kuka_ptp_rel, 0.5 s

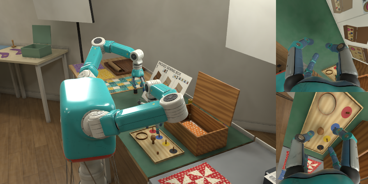R joints 104 52 -78 124 -74 83 -83, 345 -115 122, 0 0 -100, 100 -8 0, 57, tips 0 -36 127, 45 0 125, 0 34 127, -75 0 122. L joints 125 88 -110 120 -66 80 69, 388 328 163, 1 0 -100, 94 35 1, 29, tips 0 21 123, 37 0 123, 0 -21 123, -75 0 122. Torso joints 330. Base. Camera -36 -1225 825, 24 88 -40, 96 -28 -3

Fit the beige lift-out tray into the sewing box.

R: GRIP(126.1)
R: SET_thumb({thumb_x 0.0, thumb_y -17.5, thumb_z -5.0})
R: SET_index({index_x 17.0, index_y 0.0, index_z -2.2})
R: SET_middle({middle_x 0.0, middle_y 17.3, middle_z -4.3})
R: SET_ring({ring_x 0.9, ring_y 0.0, ring_z 0.2})
L: GRIP(30.0)
